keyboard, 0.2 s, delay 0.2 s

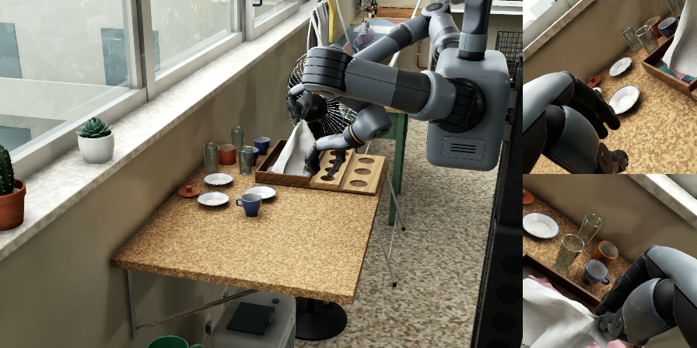R 122 621 1948, -2 100 -9, -97 1 26, 0, tips 14 39 123, 24 49 124, 6 51 126, -13 48 121. L 174 668 1617, -17 98 13, 89 21 -40, 24, tips 17 -26 123, 25 -67 124, 6 -67 124, -14 -66 121. Base. Camera 794, 0 39 92, 100 0 0

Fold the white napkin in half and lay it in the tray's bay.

R> a1 w2
